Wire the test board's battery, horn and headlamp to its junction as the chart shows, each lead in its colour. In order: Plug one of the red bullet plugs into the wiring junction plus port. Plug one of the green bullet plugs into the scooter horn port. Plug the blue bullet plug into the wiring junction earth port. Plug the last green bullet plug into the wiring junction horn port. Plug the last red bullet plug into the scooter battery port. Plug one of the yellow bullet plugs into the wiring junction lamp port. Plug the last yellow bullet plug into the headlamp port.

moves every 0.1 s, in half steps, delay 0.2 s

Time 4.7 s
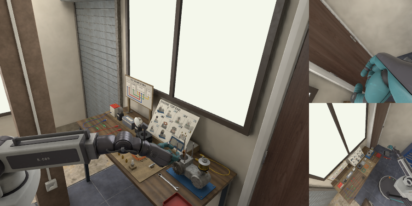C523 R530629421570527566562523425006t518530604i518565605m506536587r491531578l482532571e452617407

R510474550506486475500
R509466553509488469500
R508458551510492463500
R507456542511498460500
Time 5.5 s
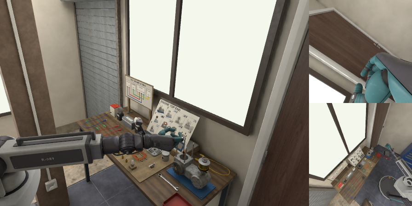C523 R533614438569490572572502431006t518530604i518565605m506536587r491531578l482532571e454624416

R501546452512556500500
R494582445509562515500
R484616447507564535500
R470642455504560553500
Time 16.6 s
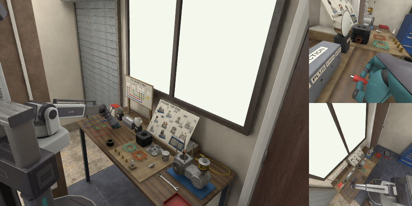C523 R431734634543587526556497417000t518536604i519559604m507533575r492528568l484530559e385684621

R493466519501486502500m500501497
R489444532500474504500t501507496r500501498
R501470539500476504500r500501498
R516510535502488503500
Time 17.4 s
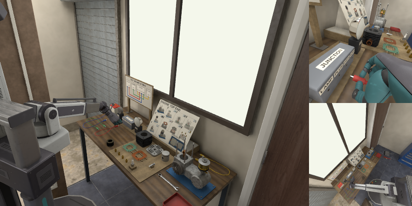C523 R432729643536588532567500426000t518536604i519558604m507533570r492529564l483531557e386678623

hold
R502502499
R503502498
R503502498
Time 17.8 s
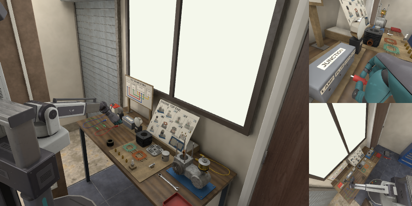C523 R432729643536588532568499426000t518536604i519558604m507533570r492529564l483531557e386679623

hold
R502500499
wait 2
R505504504500498500500
R510510508
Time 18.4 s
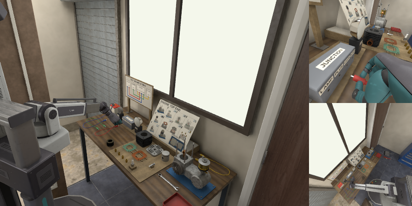C523 R432729643536588532568499426000t518536604i519558604m507533570r492529564l483531557e386679622

R516514511501496502500
R518516515501494502500
R518514515
R518510515500498500500
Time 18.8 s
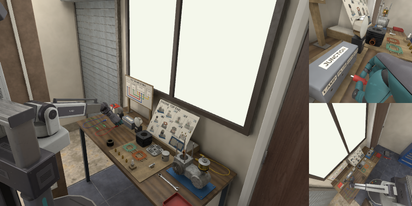C523 R434731645535588533569500428000t518536604i519558604m507533570r492529564l483531557e387680623

R514504512501498502500
R512502512
R510500508
R508500505
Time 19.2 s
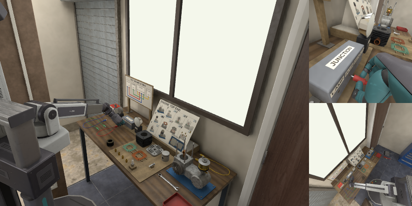C523 R437733647534588534571500429000t518536604i519558604m507533570r492529564l483531557e391682625

hold
R504500502
hold
hold
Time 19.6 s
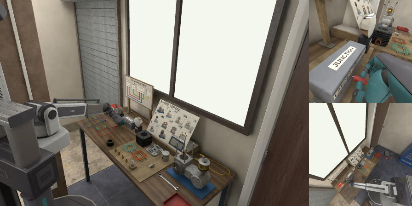C523 R438733648533588534571501429000t518536604i519558603m507533570r492529564l483531557e392682626

R504500502497502502500t501509493i502491495m500500501
R502498503496504505500t501516489i503485490m500500502l501500502
Rt502519486i504482487m500500501l501500501
Rt503520486i504481487
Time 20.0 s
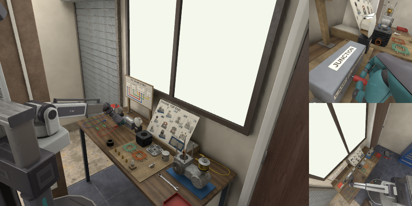C523 R438733648533589533570501429000t518536604i519558603m507533570r492529564l483531557e392682626

R503500501498500501500t503520485m500500499
Rt503521485
R504502502
R505502504
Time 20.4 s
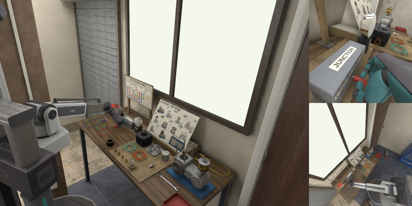C523 R438732648532589532570501428000t518536605i519557603m507533571r492529564l483531557e393681628

R508502505
R510502508
R511502510
R512502509
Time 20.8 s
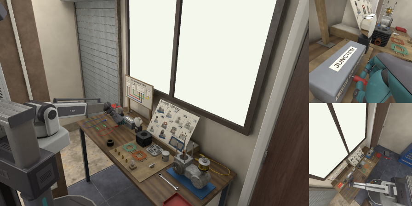C523 R438733649532589532569501428000t517536605i519557603m507533570r492529564l483531557e393681628

R513502511
R514502512
hold
R510502508t505521483i504482487
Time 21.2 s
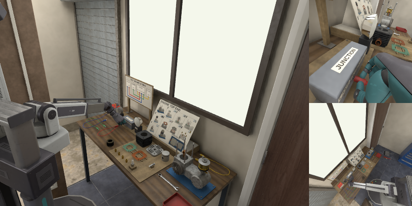C523 R439732649532589532569501428000t516537605i519557604m507533570r492529564l483531557e394681629

hold
hold
R505502504t504520485i504481485
R501502502
R499502498
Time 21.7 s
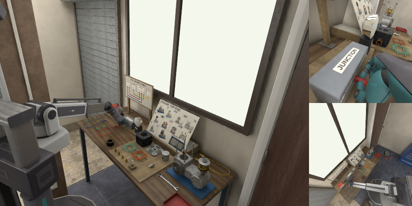C523 R440732650532589532569501428000t516537605i519557604m507533570r492529564l483531557e395681629

R495502496
R495502496
hold
hold
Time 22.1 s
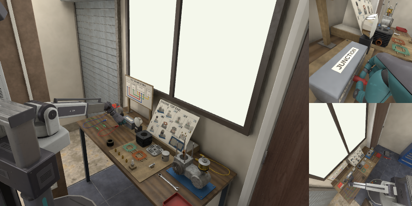C523 R439733649532589532569501428000t518536605i520557604m507533570r492529564l483531557e394681629

R500500500500500500500
hold
hold
hold
R500500500
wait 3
Rt501515491i502486491l501500500
Rt500505498i500496498r500500499l501500500
Rt500499500i500501500r500500501l500500501
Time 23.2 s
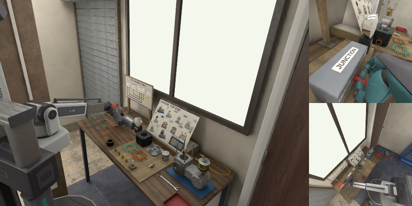C523 R439733649532589532569501428000t518536605i520557604m507533570r492529564l483531557e394681629

Rr499500500l500500501
Rt500499499i500501500r500500499
Rt500499499r500500499
Rt500496500i500503500
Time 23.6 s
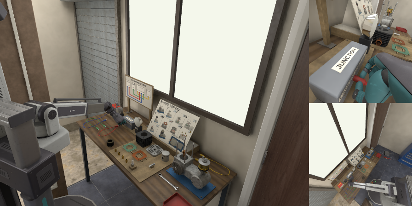C523 R439732649532589532569501428000t517535606i519559604m507533570r493529565l483531557e394681629

Rt500493501i499507501m500501506r500500503l500500502
Rt500496499i499508501m500502511r499500503l500500508
R503500501i499504501m500502511r499501509l500500506
Rt500501499i499500500m500502509l500501509
Rm499502506r499502506l500501506
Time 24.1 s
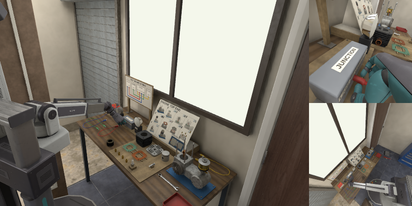C523 R439733649532589532570501428005t518529605i519566605m507533576r492529567l483531560e394681629

R500498500r500501503l500501506
R495488496m500501502r500501503l500501502
R488476491500502500500l500501502
R470466490500508500500l500501502
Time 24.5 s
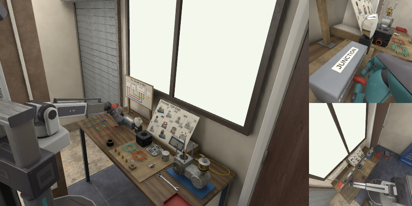C523 R439732649532589532570501428006t518530604i518566605m506536585r491531576l482531568e394681629

R449464493502518499500
R422474503502532499500m500500501
R405492509504542500500
R395502512504546500500
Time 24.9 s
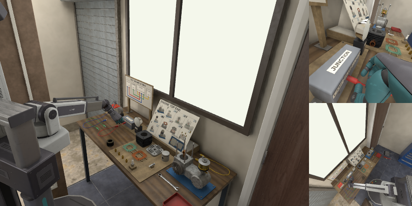C523 R433726647534589530565501424006t518530604i518566605m507536586r492531578l482532570e388676628

R396506514502548499500
R396512514502548499500
R396516514503548498500
R398520513503548498500
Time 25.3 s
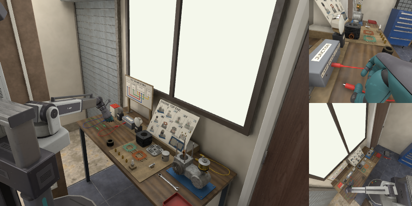C523 R412725649543588520538503407006t518530604i518566605m507536587r492531579l482532570e373675639

R402524513503546501500
R424520509503536501500
R449514508500524500500
R474508504500512500500
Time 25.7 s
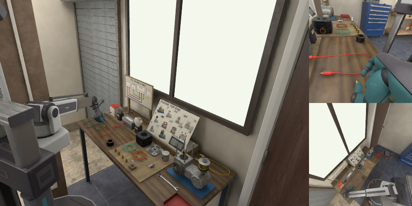C523 R390729651550586507505505400006t518530604i518566605m507536587r492531579l482532570e360679651

hold
R502500499501502502500
hold
R503500501
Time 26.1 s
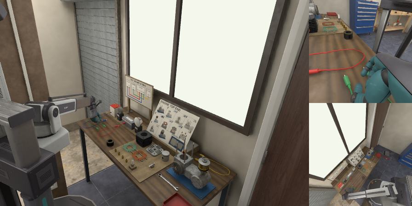C523 R383731652551586502494506400006t518530604i518566605m507536587r492531579l482532570e356681655

hold
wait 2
R503498501
hold
hold
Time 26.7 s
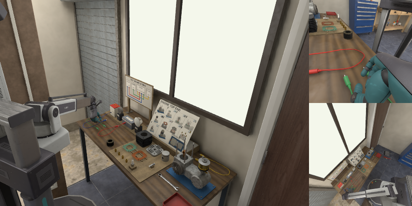C523 R383731652550586502493506400006t518530604i518566605m507536587r492531579l482532570e356681655

R504502500t500499500
R513508499497504502500t500498500i500501500
R526516496494510501500
R538524493491516501500
R543530490489520502500
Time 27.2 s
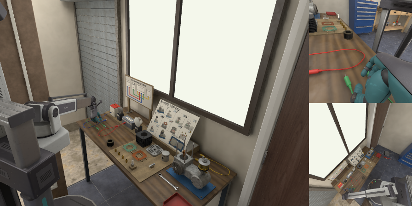C523 R384731651550587500492505400007t518529604i518566605m507536587r492531579l482532570e357681655

R540532492491516501500
R529532494494510501500
R517528497
R508524498
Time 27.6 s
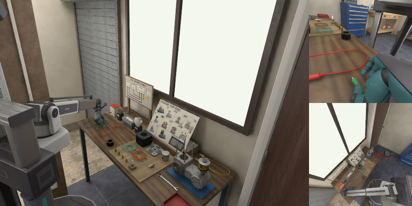C523 R392737649549587489480498402008t518528604i518567605m507536587r492531579l482532570e368688659

R502516499
R502510499
hold
hold
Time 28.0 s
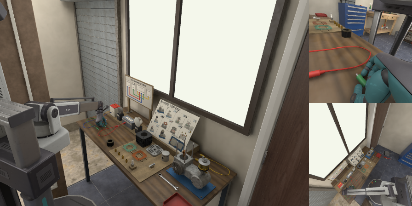C523 R394742649548587487479497402008t518528604i518567605m507536587r492531579l482532570e370693660

hold
Rm499501500
Rt499500500
hold
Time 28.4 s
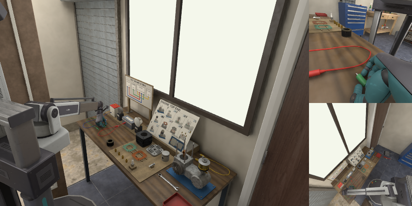C523 R394743649548587487479497402008t518528604i518567605m507536587r492531579l482532570e370693660

Rm500500501
hold
Rt499503501i500497500
R503500501t500505500i501495499
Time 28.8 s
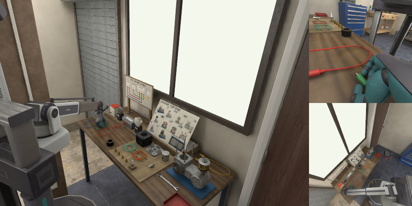C523 R394743649548587487479497402008t518528604i518567605m506537586r492531579l482532570e370693660

hold
Rt500503500i501495499
R500500500t500502500i500496499
Rt500499499i500499499m500500499r500500499
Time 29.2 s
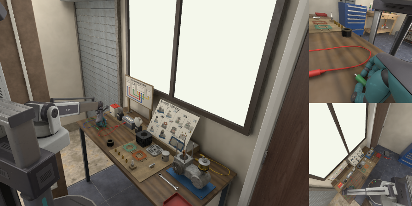C523 R394743649548587487479497402003t518532604i519563604m506536587r492531579l482532570e370693660

Rt500501498i500498498m500499496r500499496l501499498
Rt500503498i500497498m500498496l501499496
Rt500501500i500499500m500498496r500499496l502499496
Rt500501500i500498500m501498496r500499496l501499496
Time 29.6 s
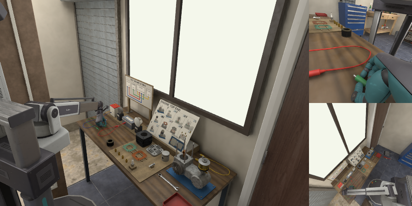C523 R394743649548587487479497402001t518532604i519561604m506536586r492531578l482532570e370693660

Rt500501500i501497499m501498496r500499496l501499496
Rm500499496r500499496
Rt500502500r500499496l500501498
Ri500497499m500500497
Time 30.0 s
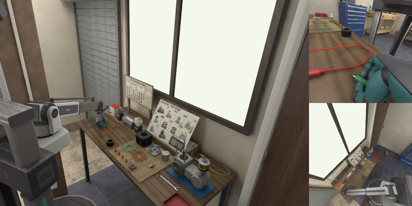C523 R394743649548587487479497402000t518534603i519559603m507533580r492530573l483531564e370693660

R503494501r500500497
R502486499
R502472499
R503452501
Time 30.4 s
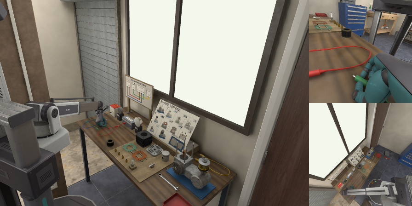C523 R394742649548587487479497402000t518535604i519559604m507533577r492529570l483531562e370693660

R503454501
R502476499
hold
Rt500501498
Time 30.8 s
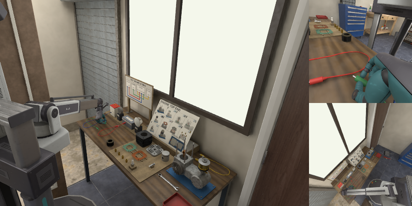C523 R394734649548587487479497402000t518535604i519559604m507533576r492529569l483531561e370686659

hold
hold
hold
R515490491500492500500t500503498i501496498m500500499r500500498l501500500
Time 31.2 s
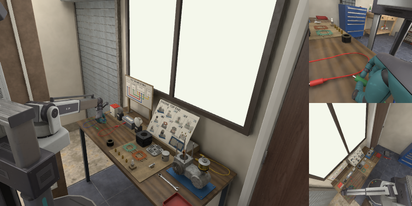C523 R394733649548587487479497402000t518535603i519559604m507533576r492529569l483531561e370685659

R531480481503482501500i501495498m500500497r500500496l501500498
R545470475504470502500t500504498m500499496l501500497
R554466477504460502500t500505498i501494497m500499496r500500496
R550468490501454502500m500500497r500500496
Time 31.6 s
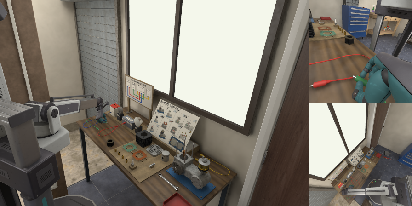C523 R397732647549587490485498401000t518536603i519559604m507533575r492529568l483531560e371683656

R542474507500452500500t500506496i501493496m500500498l501500499
R531480521500450500500t500507495i501492496
R525484529501450502500t501508494i502492495m500500499
R514490538499450503500t501509494i502491495
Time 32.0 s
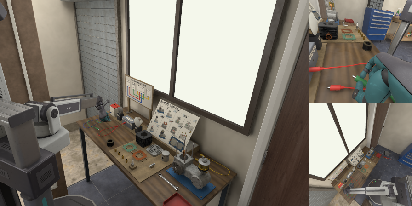C523 R407725646547588507516499401000t518536604i519558603m507533571r492529565l483531557e372676645

R506494545498450504500t501511493i502490494
R499498552498450504500
R497504556499452505500
R503516555499460505500
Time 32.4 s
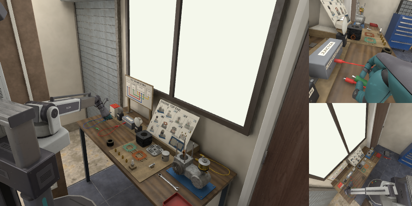C523 R410723652542589521546499411000t518536604i520558603m507533570r492529564l483531557e370674641

R511528549498470504500
R516530535499482503500
R514524519
R510512508
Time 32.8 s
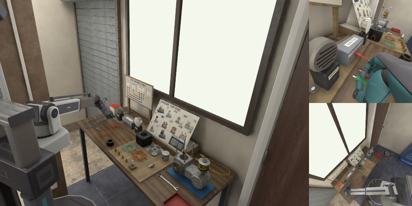C523 R409725664530590530571500429000t517536604i519557603m507533570r492529564l483531557e369675643

R504506502500500500500t501507494i501494497
Rt501504496i500497499
hold
hold
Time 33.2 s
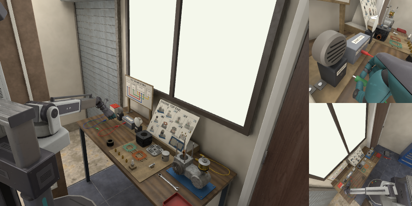C523 R411729668528591531574500433000t517536604i519557603m507533570r492529564l483531557e371678644

hold
R505504504
R510508508
R516512514
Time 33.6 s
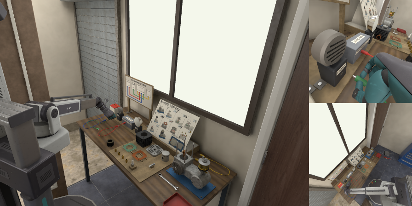C523 R411729668528591531574500433000t518536604i519558604m507533570r492529564l483531557e371678644

R518514517502502499500
R517512516
R514508515
R513504513
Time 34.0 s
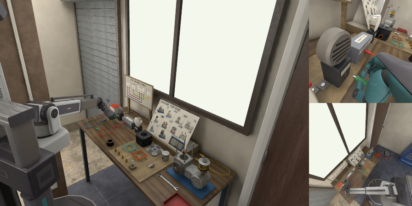C523 R414732670529591531574500433000t518536604i519559604m507533570r492529564l483531557e373680647

R513502511
R511500507
R509500506
hold
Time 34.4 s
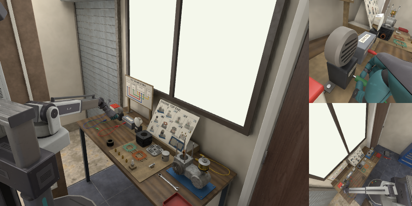C523 R416733673529590531574500432000t518536604i519559604m507533570r492529564l483531557e375682650

Rt500505496i501494498
Rt500507495i501493497
Rt500508494i501492496
Rt501511492i502490494
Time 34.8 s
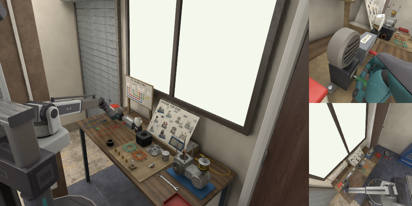C523 R417733674529590531574500432000t518536604i519559604m507533570r492529564l483531557e376682651

R503500501499506503500t502517488i504484490m500500501l500500501
R502498503498510504500t502519486i504482488
Rt502521484i504481487
Rm500500499l501500500
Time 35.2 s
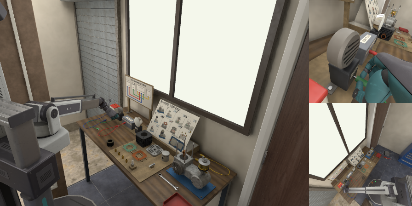C523 R417733673529591531573500431000t518536604i519558604m507533570r492529564l483531557e376681651

R503500501
Rt503521483
R504500502
R508500505
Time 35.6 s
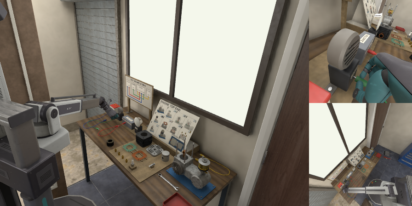C523 R417732674529591529570500429000t518537605i519558604m507532570r492529564l483531557e377681653

R509500506
R510500508
R511500510
R513500511
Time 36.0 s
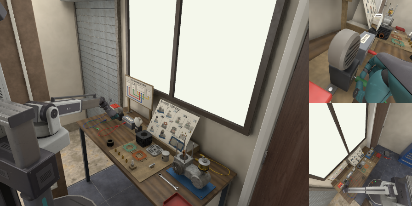C523 R417732674529591529570500429000t518537605i519558604m507532570r492529564l483531557e377681653

R513502511
R514502512
R513502511
R511502510
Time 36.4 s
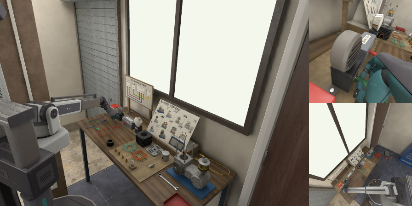C523 R418732675529591529570500429000t517537605i519558604m507532570r492529564l483531557e378681654

hold
Rt504520485i505481485
hold
hold
R506504506
